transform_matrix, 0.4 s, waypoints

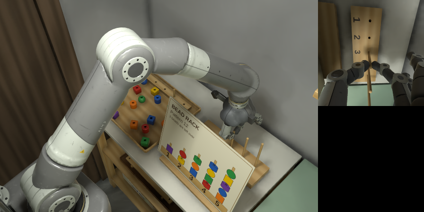R 638 -185 136, 8 -1 -100, 99 -12 8, 3, tips 0 -16 175, 30 95 176, 0 10 178, -30 94 177. Base. Camera -20 -485 1116, 45 45 -77, 67 -74 -5
matrix: 0.120 0.989 0.083 0.638 0.993 -0.119 -0.010 -0.185 0.000 0.084 -0.996 0.136; gripper: 0.003; thumb: 0.000 -0.016 0.175; index: 0.030 0.095 0.176; middle: 0.000 0.010 0.178; ring: -0.030 0.094 0.177
base: 0.000 0.000 0.000

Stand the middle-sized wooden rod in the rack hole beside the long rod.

matrix: 0.104 0.991 0.083 0.638 0.995 -0.104 -0.008 -0.185 0.000 0.083 -0.997 0.127; gripper: 0.000; thumb: 0.000 -0.008 0.172; middle: 0.000 -0.004 0.172; ring: -0.030 0.095 0.176
base: 0.001 0.000 0.001
